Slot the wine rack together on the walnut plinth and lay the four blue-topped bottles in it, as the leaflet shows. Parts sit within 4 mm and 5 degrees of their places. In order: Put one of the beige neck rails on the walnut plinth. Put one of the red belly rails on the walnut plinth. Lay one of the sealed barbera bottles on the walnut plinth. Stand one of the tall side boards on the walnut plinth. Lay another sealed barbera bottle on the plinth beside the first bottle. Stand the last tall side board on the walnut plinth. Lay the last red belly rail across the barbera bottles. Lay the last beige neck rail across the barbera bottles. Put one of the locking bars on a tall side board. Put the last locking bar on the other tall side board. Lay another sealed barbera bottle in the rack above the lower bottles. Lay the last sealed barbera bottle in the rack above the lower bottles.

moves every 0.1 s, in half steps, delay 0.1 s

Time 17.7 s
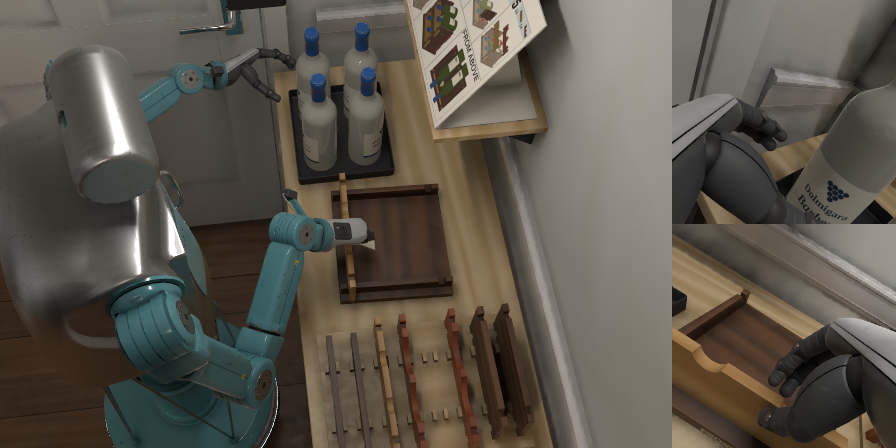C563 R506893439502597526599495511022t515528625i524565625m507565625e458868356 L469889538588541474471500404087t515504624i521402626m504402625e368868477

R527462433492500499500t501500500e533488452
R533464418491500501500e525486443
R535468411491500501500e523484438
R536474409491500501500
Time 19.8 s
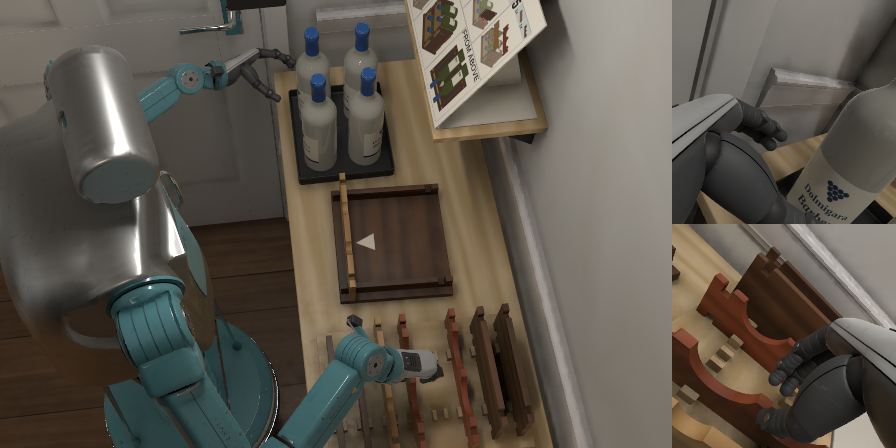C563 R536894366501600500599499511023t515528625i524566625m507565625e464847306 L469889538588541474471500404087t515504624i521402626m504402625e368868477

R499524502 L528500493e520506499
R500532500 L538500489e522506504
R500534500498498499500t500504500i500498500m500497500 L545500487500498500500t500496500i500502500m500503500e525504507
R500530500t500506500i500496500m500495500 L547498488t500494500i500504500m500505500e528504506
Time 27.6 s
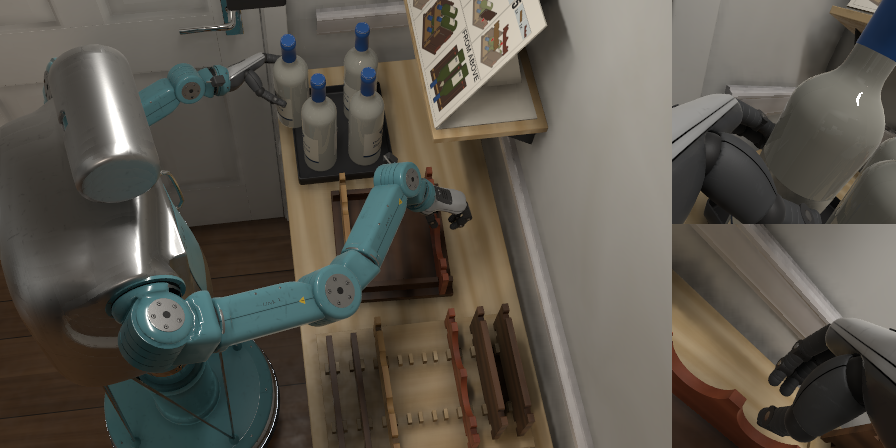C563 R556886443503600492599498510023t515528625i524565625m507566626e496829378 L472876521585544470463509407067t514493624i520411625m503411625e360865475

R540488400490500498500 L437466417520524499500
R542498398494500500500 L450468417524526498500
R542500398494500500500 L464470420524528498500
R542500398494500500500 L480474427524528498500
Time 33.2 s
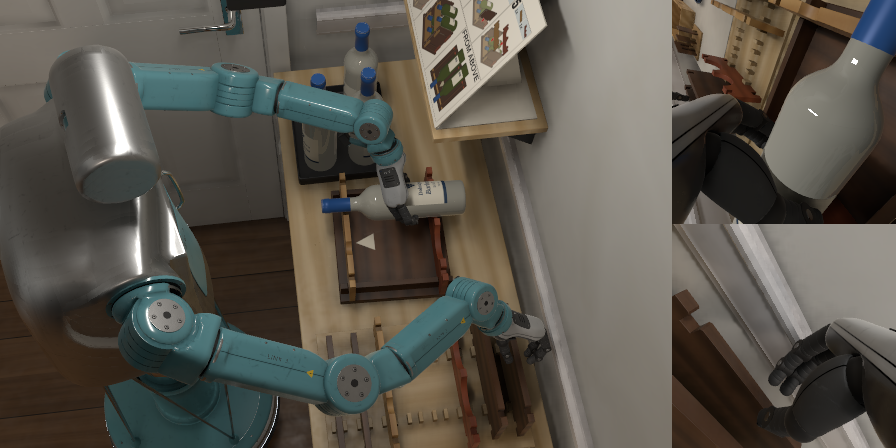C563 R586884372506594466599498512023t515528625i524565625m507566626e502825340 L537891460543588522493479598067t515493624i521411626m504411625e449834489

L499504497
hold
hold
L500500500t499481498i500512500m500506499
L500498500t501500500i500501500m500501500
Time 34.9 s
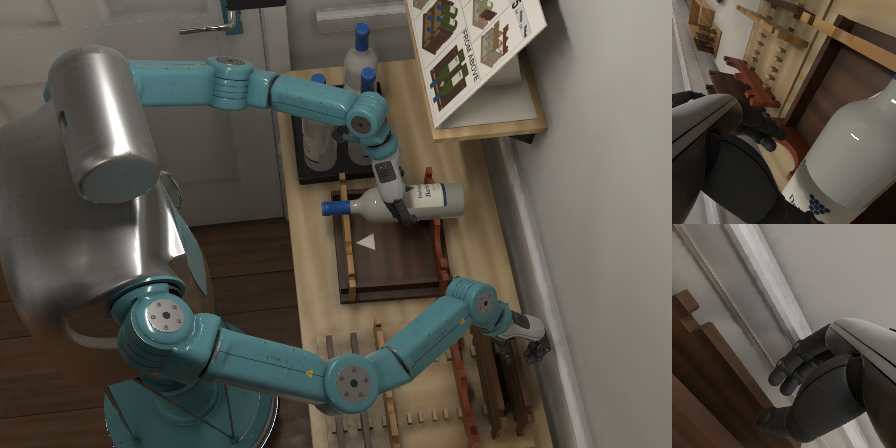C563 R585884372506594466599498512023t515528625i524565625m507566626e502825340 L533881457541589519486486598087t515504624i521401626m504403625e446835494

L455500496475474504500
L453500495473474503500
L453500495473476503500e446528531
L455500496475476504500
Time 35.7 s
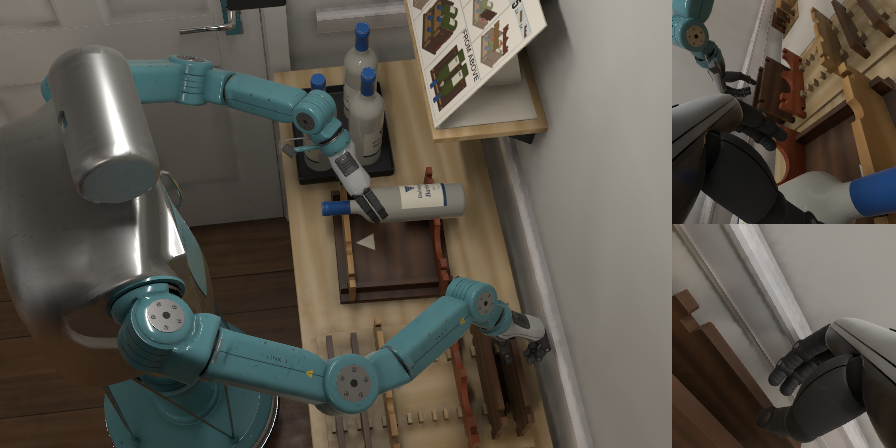C563 R585884372506594466599498512023t515528625i524565625m507566626e502825340 L513881455534594497451520585087t515505624i521402626m504402625e423849506

L455500496474476505500
L454500498473474503500
L453500500473474503500
L452500501475476504500
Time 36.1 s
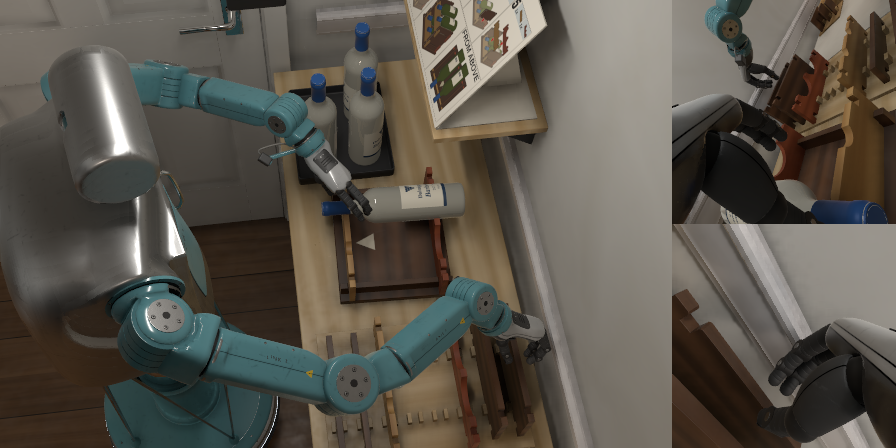C563 R585884372506594466599498512023t515528625i524565625m507566626e502825340 L503881453532593485435533568087t515505624i521402626m504402625e409854508

L454498504475476504500
L452498508475476504500
L453498512475476504500
L452498514474476505500
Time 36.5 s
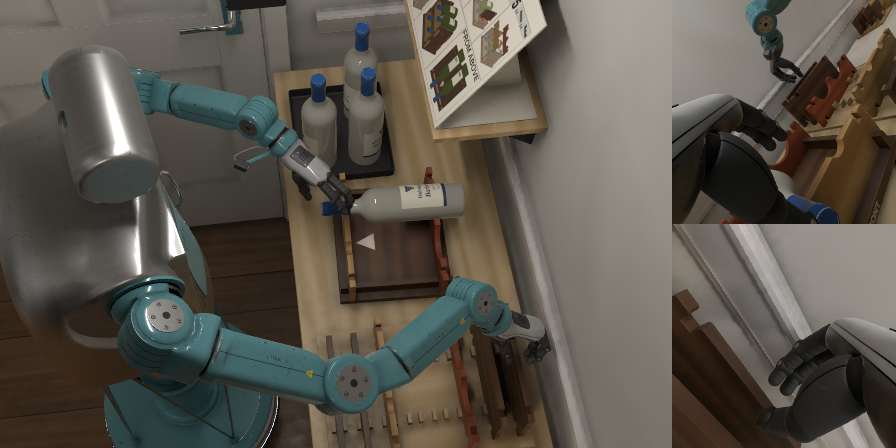C563 R585884372506594466599498512023t515528625i524565625m507566626e502825340 L493881454534590474423542548087t515505624i521402626m504402625e394858507

L453496517473474505500
L453494519473474503500
L451494522475476504500
L452494525474476505500
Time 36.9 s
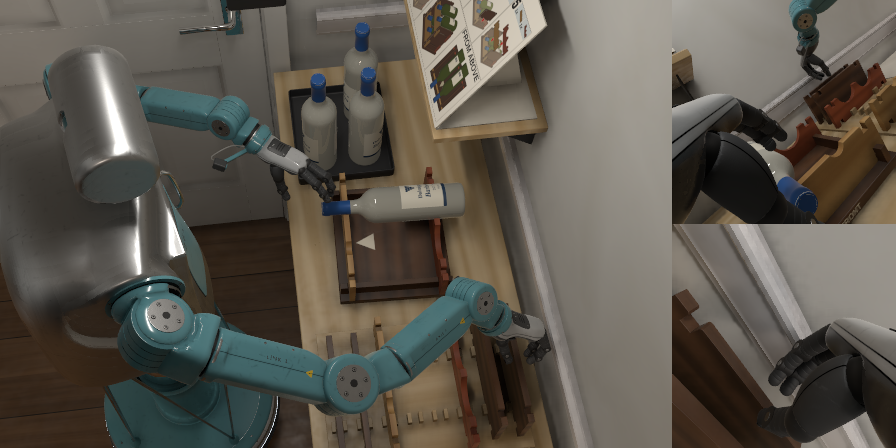C563 R585884372506594466599498512023t515528625i524565625m507566626e502825340 L483879457537585463415547524087t515505624i521402626m504402625e378859504

L453492527474476505500
L453492529474476505500
L452492531473476505500
L452492531473476505500
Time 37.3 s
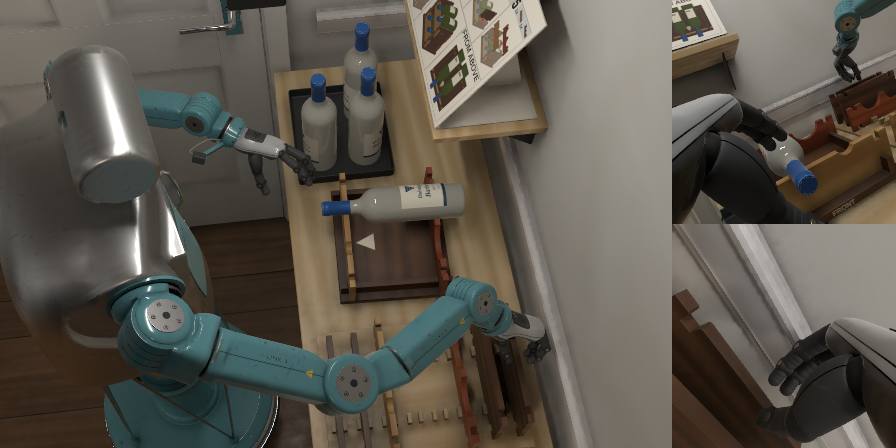C563 R585884372506594466599498512023t515528625i524565625m507566626e502825340 L473877463541579454411546499087t515505624i521402626m504402625e362856502

L452492531474476505500
L454492532474476505500
L460496534474476505500
L466500539475476504500
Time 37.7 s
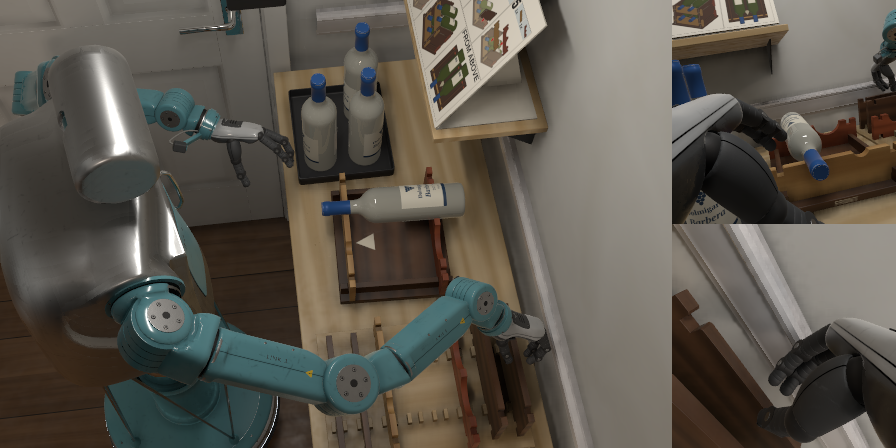C563 R585884372506594466599498512023t515528625i524565625m507566626e502825340 L463875470547571447412539474087t515505624i521402626m504402625e347850498

L475502544475474504500
L482506549474474505500e474490478
L493512553473476505500e489500483
L504518559475476504500e502508488
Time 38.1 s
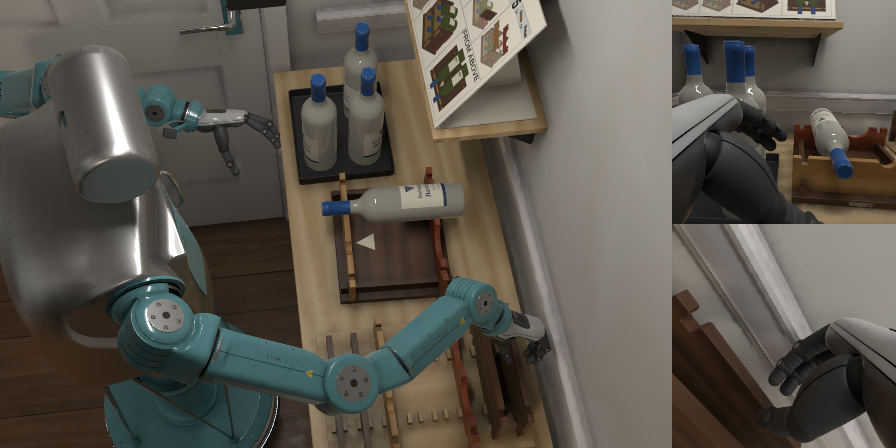C563 R585884372506594466599498512023t515528625i524565625m507566626e502825340 L457875479555562444418529452087t515505624i521402626m504402625e339845494

L518524566475474504500e517520489
L528528573475474504500e529534490
L542532577477474504500e546544491
L551536581479476505500e558548494
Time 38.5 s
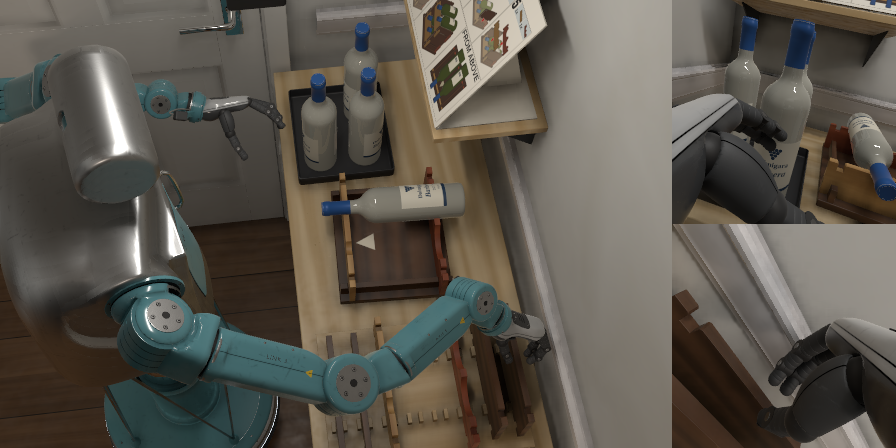C563 R585884372506594466599498512023t515528625i524565625m507566626e502825340 L461879493564553444428516433087t515505624i521402626m504402625e342849493

L553538575482478504500e563544498
L550536568484480503500
L538526548489486502500
L525516531493492502500
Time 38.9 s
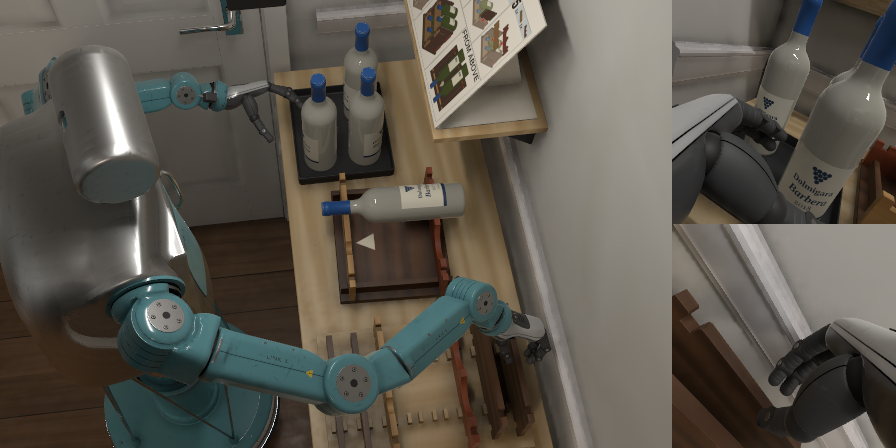C563 R585884372506594466599498512023t515528625i524565625m507566626e502825340 L472887509571546447439503421087t515505624i521402626m504402625e355857493

L511508515
hold
hold
hold
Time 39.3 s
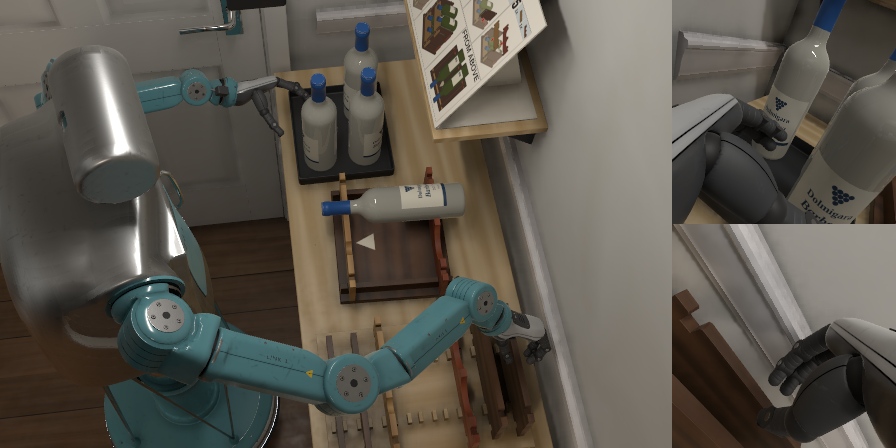C563 R585884372506594466599498512023t515528625i524565625m507566626e502825340 L476889513573545448442500419087t515505624i521402626m504402625e359859494

hold
hold
L499502502
hold
hold
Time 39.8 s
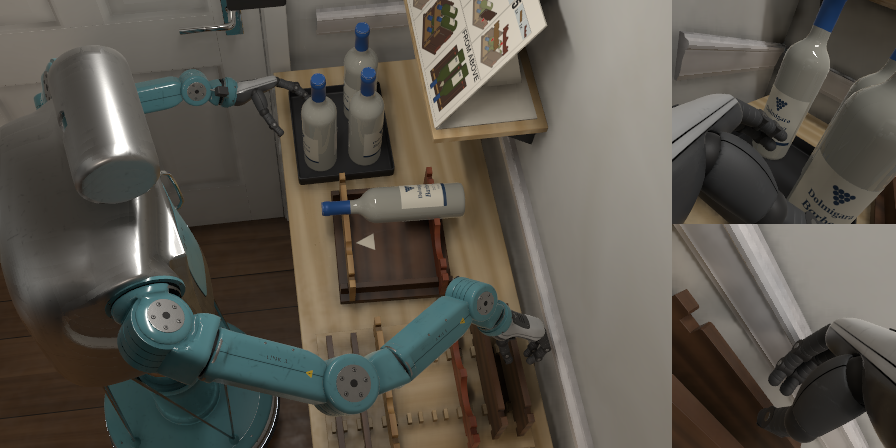C563 R585884372506594466599498512023t515528625i524565625m507566626e502825340 L476889513573545448442500419087t515505624i521402626m504402625e359859494

hold
R500516500 L512500492
R500532500t500505499i500498500m500496499 L523500485
R502538501t500508499i500496500m500494499 L534500478
R502532501t500507500i500496500m500494500 L538500473499498502500t500497500i500502500m500503500
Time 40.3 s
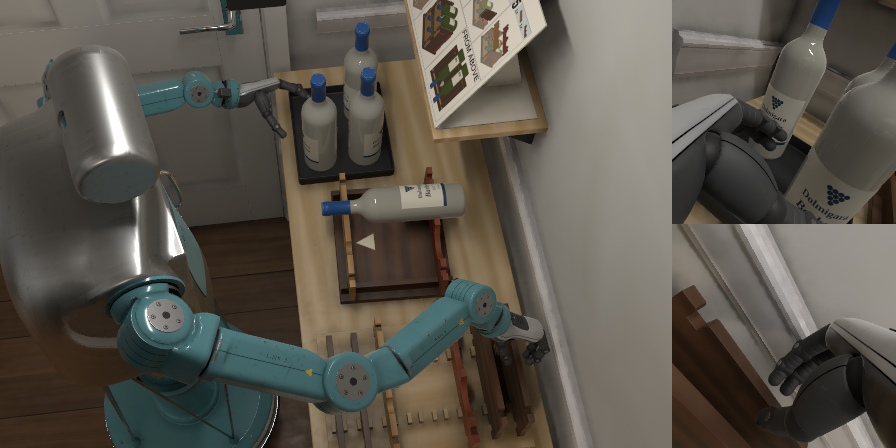C563 R585888372506594466599498512022t515529625i524565625m507566626e502826342 L478889512573545448442500419087t515505624i521402626m504402625e361861492

R499518502t500504500i500495500m500495500 L540500472t500494500i500504500m500505500
Rt500503500i500495500m500495500 L538500473i500504500m500505500
R500502500t500499500i500495500m499500500 L529500479t500495500i500504500m500505500
Rt500501500i500499500m500499500 L520500486t500495500i500504500m500505500
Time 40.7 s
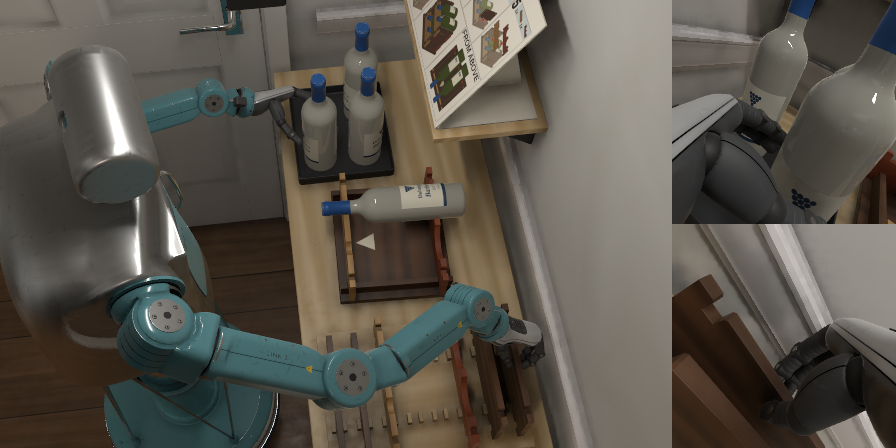C563 R585892372506594466599498512010t515535625i524560625m507559626e501828344 L486889506573545449443499418078t516500624i521406626m504406625e369866485

Rt501506498i500499499m500498499 L511500493t500495500i500504500m500505500
Rt501511497i499497499m500495498 Lt500495500i500504500m500501500
Rt501513495i499495498m499494497 L501500498t500494500i500502500m500502500
R500498500t501512496 Lt501481499i500511500m500506499
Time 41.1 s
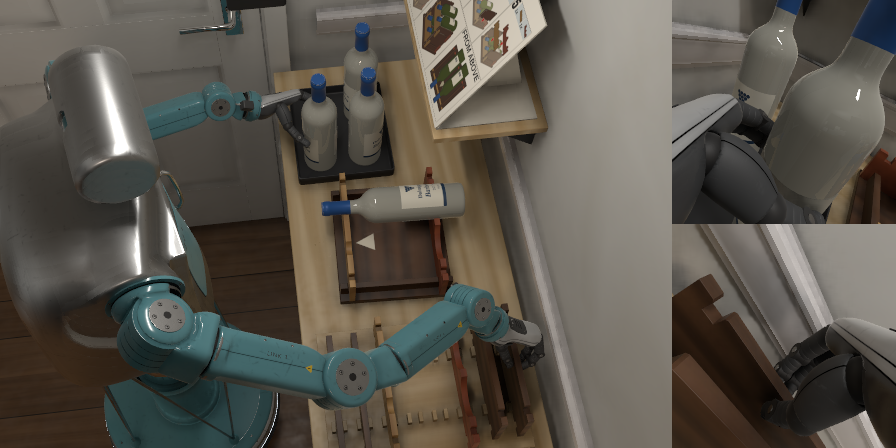C563 R586892372506594466599498512008t515536624i524559625m507559625e501828344 L489889504573545449443499418071t515496624i521410625m504410625e372867483

R500486500i499494498m499493497 Lt502469497i499519500m500511499
R500474500 Lt502465495i499523499m500513499
R502470501m500494498 Lt502464494i499524498m501515498
R500476500
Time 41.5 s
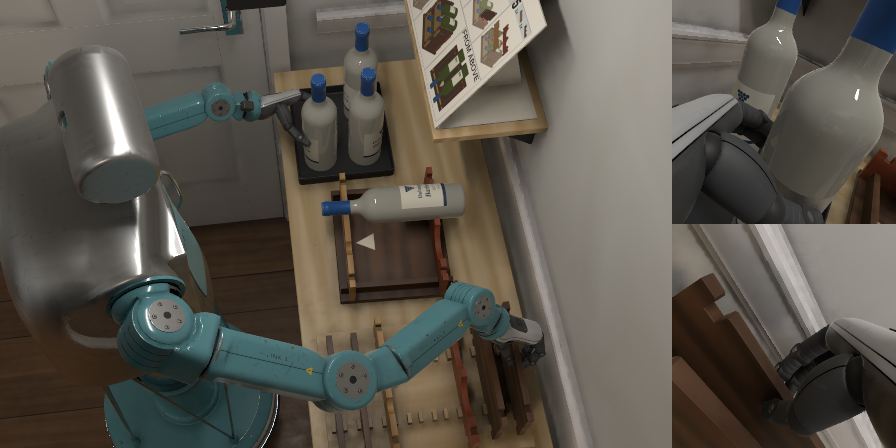C563 R585889372506594466599498512008t515536624i524559625m506558625e502827342 L489889504573545449443500418068t515494624i521411626m504411625e372868483

R499484502 L500490500
R500494500 L500478500
L502464501501500498500
L502454501
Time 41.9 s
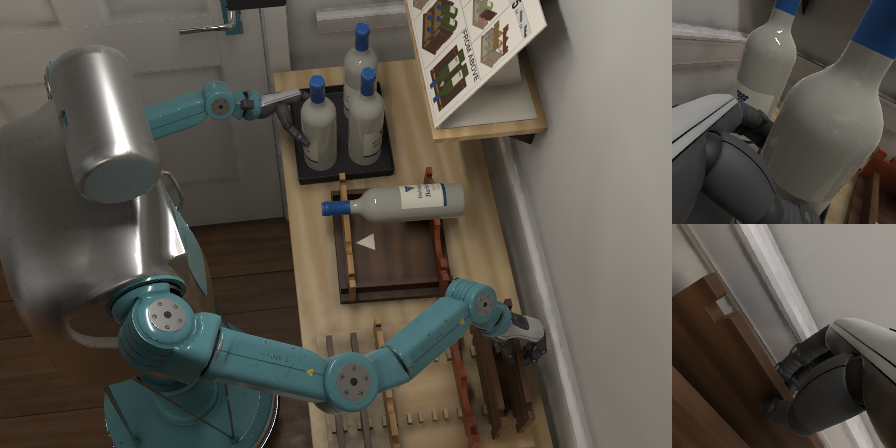C563 R586887372506594466599498512008t515536624i524559625m507559625e502826341 L489888504572546448442499418068t511494624i520411626m504411625e372868482

L497454501t510463494
L497466501
L499480502
hold
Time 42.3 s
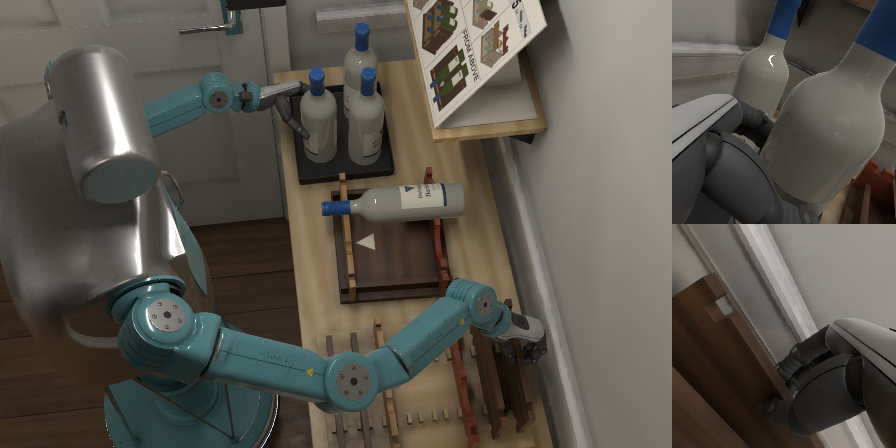C563 R586887372506594466599498512008t515536624i524559625m507559625e502826341 L489881504573546449443500418068t512494624i520411625m504411625e373868482

L497492501
hold
Lt510463493m500514498
hold
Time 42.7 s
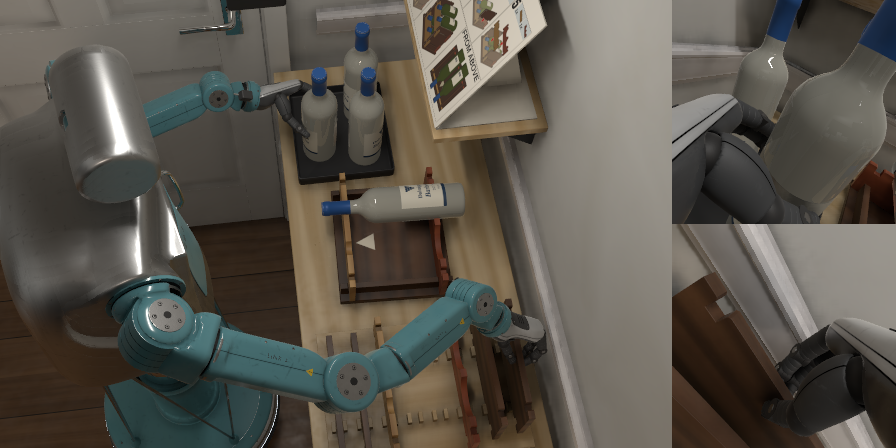C563 R586887372506594466599498512008t515536624i524559625m507559625e502826341 L489880504573546449443500418068t512494624i520411625m504411625e373868482

L498492495503502499500
L499488487507508498500
L496480475512514496500
L495474466519520494500
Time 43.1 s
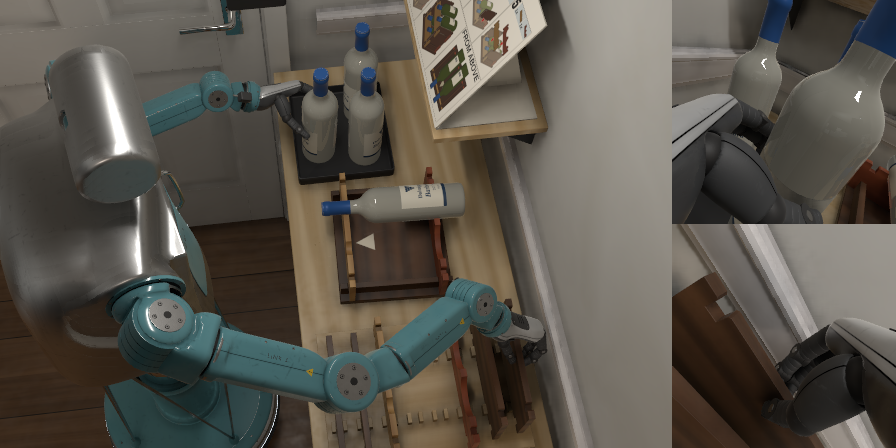C563 R586887372506594466599498512008t515536624i524559625m507559625e502826341 L489879502571547448439503420068t515494624i520411625m503411625e372868483

L496468458524524494500
L497466456524526494500
L497466456526526495500
L495466456526526495500
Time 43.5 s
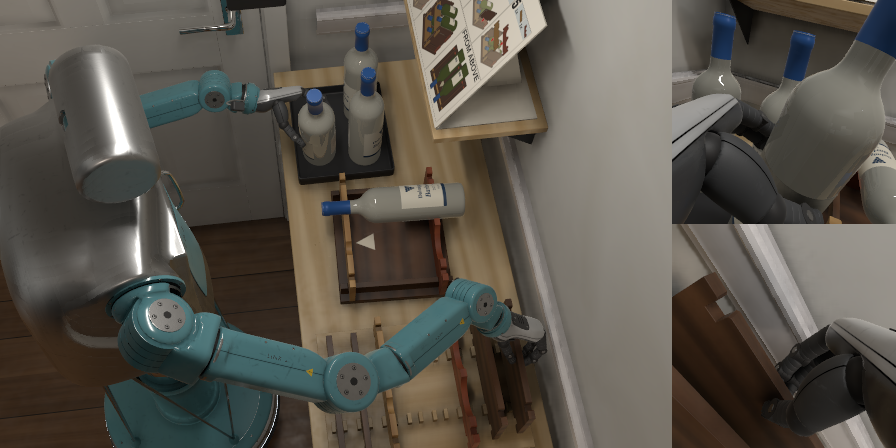C563 R586887372506594466599498512008t515536624i524559625m507559625e502826341 L488874493563554444427518434068t515494624i520411625m503411625e370865489

L496466454524528494500t505463494m501513499
L497468456524528494500
L499470461526526493500
L501470462526526493500
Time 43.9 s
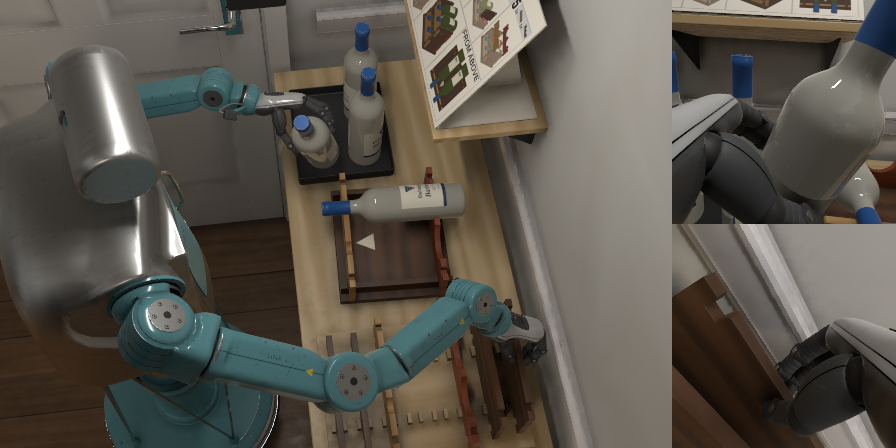C563 R586887372506594466599498512008t515536624i524559625m507559625e502826341 L488869484555562444417532455068t515494624i520412625m503412625e370861497

L503472465524526494500
L504474467524526494500
L506478468524526494500
L507478470526528495500
